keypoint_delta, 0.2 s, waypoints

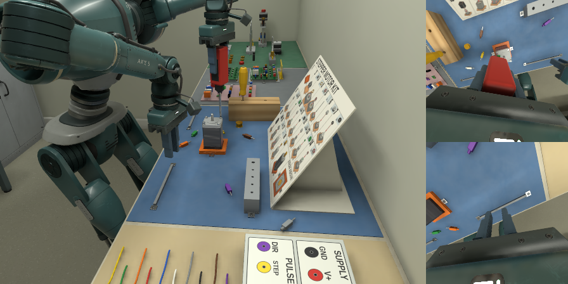R -124 405 701, -1 100 -1, -39 -1 -92, 22. L 5 257 917, 0 100 -1, -60 -1 -80, 42. Base. Camera 516, -2 48 88, 100 5 0

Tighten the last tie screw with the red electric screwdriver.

R501501500500499500500499500 L500505501505501508495501491 B500500500
